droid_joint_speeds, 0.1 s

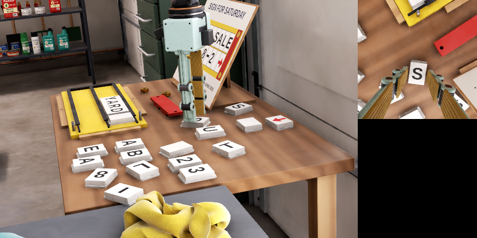R joints 1 54 84 0 43 -144, 931 -22 43, 0 0 -100, 61 79 0, 52. Torso joints 69. Camera 587 -1341 456, 21 93 -30, 96 -25 -9

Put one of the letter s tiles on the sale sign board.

[0.00, 0.05, -0.01, 0.00, -0.04, 0.00, 0.71, 0.000]
